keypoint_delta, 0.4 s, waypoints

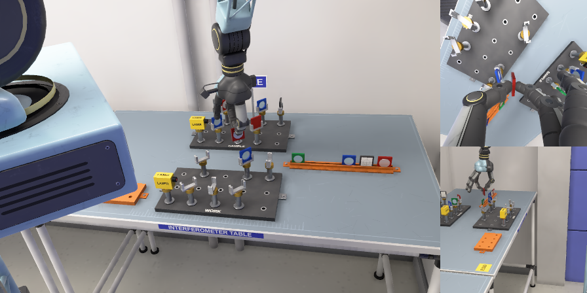R -4 558 1029, -1 100 7, -33 -8 94, 0, tips 0 -13 175, 30 95 176, 0 10 177, -30 94 176. Base. Camera 737, -5 52 85, 100 10 0

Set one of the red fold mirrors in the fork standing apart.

R396502499501500496490500501t500512495i500500500m500480491r500500500 B500500500
